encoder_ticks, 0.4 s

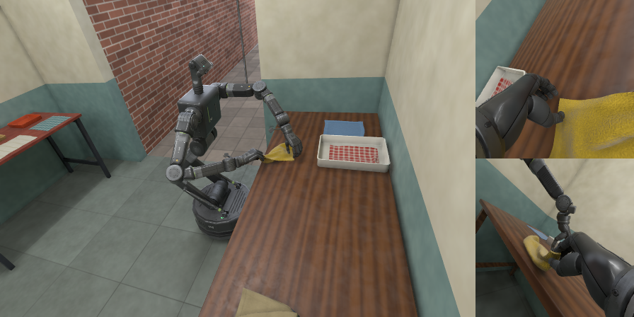R joints 2 57 -20 118 116 -15 -64, 434 -172 57, 46 54 -71, 50 50 71, 0, tips 19 47 122, 20 59 127, 4 51 123, -12 48 122, -28 51 109. L joints 97 2 -114 59 93 -36 19, 613 -82 41, -1 1 -100, -75 67 2, 39, tips 15 -20 124, 21 -73 125, 4 -74 125, -13 -75 122, -27 -77 109. Torso joints 250. Base. Camera 829 -1388 986, -33 74 -58, 94 31 -13
2074,2699,1819,3394,3363,1879,1321,0,19,47,122,20,59,127,4,51,123,-12,48,122,-28,51,109,3148,2074,752,2718,3104,1638,2267,39,15,-20,124,21,-73,125,4,-74,125,-13,-75,122,-27,-77,109,250,0,0,2048

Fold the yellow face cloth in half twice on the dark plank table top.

2074,2699,1819,3394,3363,1879,1321,0,20,72,108,20,35,117,5,46,121,-12,48,122,-28,51,109,3132,2063,758,2693,3116,1622,2247,38,15,-20,124,21,-74,125,4,-74,125,-13,-76,122,-27,-76,109,250,0,0,2048
